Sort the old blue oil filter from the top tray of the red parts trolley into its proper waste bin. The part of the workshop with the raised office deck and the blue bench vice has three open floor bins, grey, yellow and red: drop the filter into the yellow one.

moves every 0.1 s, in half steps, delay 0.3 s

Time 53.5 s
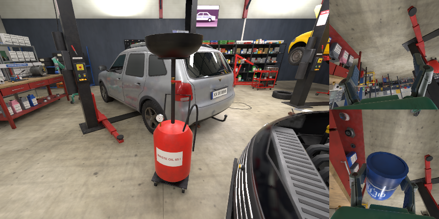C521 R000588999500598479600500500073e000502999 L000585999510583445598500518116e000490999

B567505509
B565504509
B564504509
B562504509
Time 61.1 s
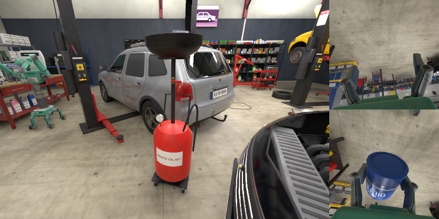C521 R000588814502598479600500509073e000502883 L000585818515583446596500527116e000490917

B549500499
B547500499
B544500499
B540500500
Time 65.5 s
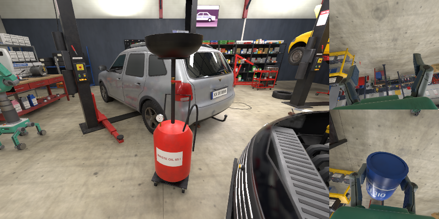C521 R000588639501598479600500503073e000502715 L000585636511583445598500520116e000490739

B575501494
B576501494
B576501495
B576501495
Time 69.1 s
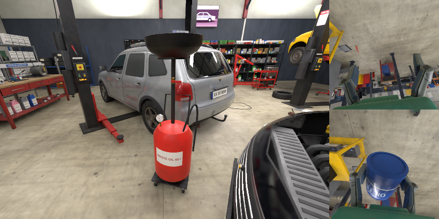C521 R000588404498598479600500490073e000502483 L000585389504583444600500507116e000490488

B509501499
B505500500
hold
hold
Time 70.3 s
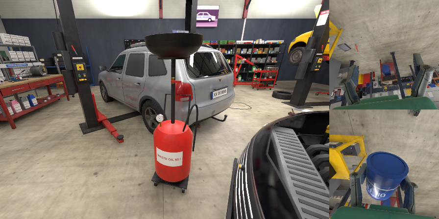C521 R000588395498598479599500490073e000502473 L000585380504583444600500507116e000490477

B525503499
B528504499
B531505499
B534505499
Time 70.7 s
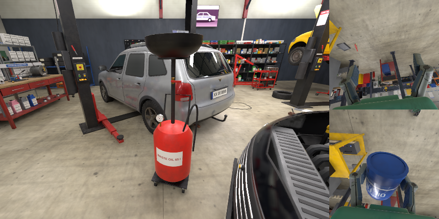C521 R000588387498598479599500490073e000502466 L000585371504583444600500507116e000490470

B538505498
B541505498
B543506498
B546506499
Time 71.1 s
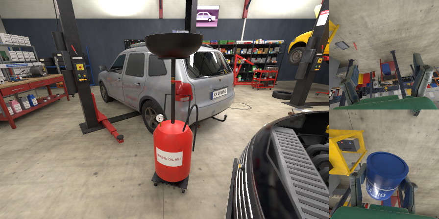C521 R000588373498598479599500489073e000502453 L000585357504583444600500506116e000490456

B549507498
B552507498
B554508498
B557508498
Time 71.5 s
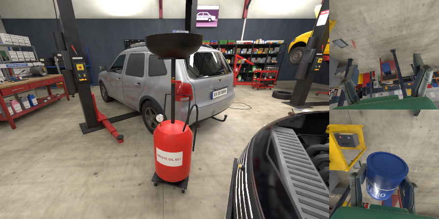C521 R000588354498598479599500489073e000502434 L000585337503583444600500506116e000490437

B559508498
B561508498
B563508497
B565509497
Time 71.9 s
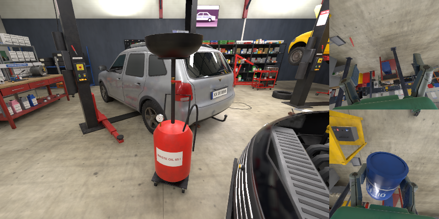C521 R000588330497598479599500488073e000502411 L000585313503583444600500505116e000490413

B567509497
B569509497
B570510498
B571510498
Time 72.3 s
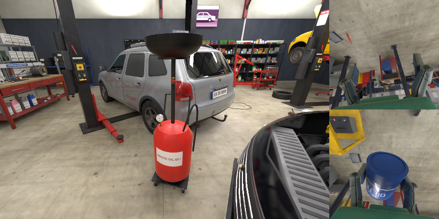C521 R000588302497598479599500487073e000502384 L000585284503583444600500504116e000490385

B572510497
B573510497
B574510497
B575510497
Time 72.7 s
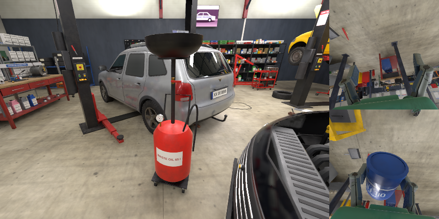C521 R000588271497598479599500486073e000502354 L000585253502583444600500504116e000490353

B576510497
B575510497
B576510497
B576510497
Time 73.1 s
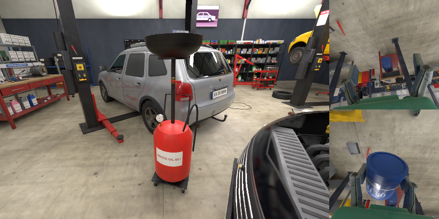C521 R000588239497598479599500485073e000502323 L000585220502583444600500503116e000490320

B576511497
B575511497
B574510497
B573510497
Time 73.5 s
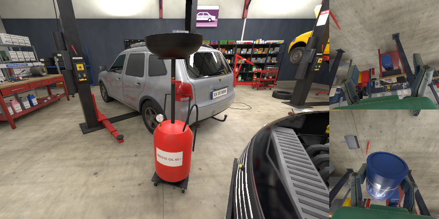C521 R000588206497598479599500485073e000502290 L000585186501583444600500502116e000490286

B573510498
B572510498
B570509497
B570509497
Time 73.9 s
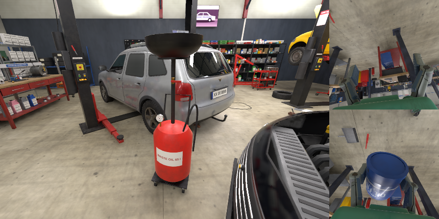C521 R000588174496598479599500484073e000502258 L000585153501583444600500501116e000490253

B569509497
B567509497
B564509498
B563509498
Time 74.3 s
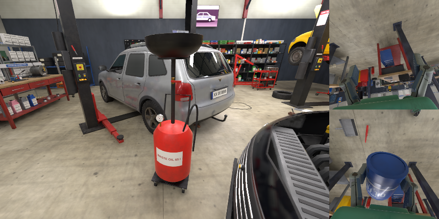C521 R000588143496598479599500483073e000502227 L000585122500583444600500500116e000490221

B561509498
B559508497
B556507498
B553507498
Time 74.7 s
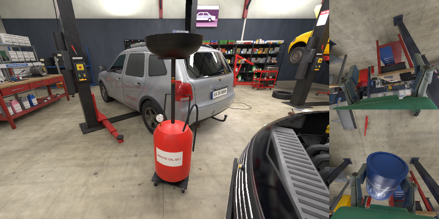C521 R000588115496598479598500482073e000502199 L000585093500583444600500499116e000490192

B551507498
B549507498
B546506498
B543506498
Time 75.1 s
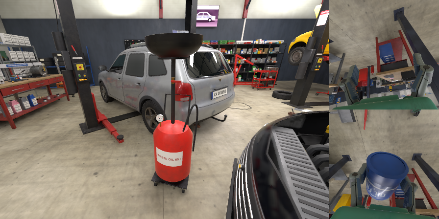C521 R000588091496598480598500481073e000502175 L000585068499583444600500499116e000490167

B540506499
B537505499
B533504499
B530504499
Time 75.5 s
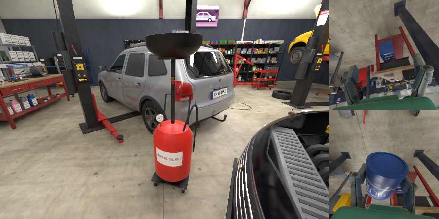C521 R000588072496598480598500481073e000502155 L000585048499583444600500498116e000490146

B527504499
B524503499
B520503499
B517503499
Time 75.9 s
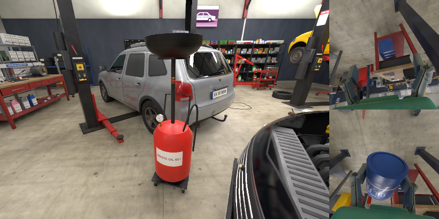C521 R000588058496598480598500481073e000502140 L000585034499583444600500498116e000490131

B513502499
B510501500
B506501500
hold
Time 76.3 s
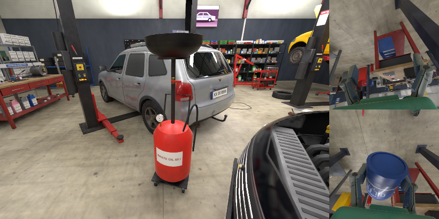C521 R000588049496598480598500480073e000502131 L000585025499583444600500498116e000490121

B503500499
B507499499
B512499498
B517498496
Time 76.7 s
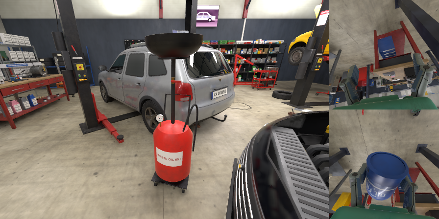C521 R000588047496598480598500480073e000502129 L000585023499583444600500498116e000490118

B522498495
B528498494
B533498493
B538497492
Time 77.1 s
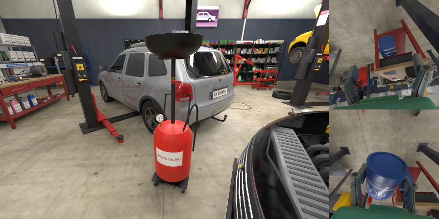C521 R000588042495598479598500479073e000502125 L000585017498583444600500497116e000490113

B542496491
B546496490
B551495489
B555495489
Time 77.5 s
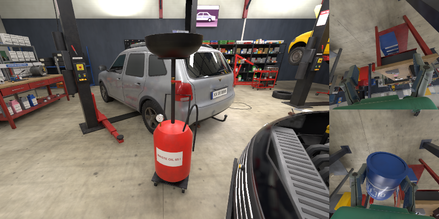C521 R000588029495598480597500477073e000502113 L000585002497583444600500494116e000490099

B558495488
B561495487
B564494486
B566494486
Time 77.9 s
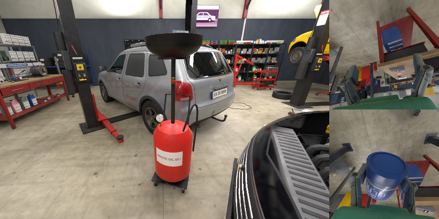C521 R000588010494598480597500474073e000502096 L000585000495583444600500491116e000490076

B569494486
B570494485
B572493485
B573493485
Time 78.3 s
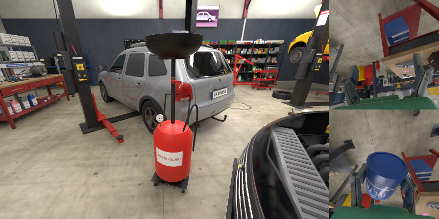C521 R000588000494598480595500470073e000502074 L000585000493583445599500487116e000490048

B574493484
B574493484
B574493484
B573493485
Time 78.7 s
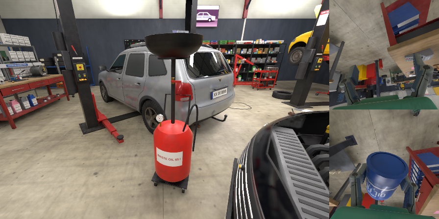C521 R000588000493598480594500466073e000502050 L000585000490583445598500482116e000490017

B572494485
B571494485
B570494485
B567494486
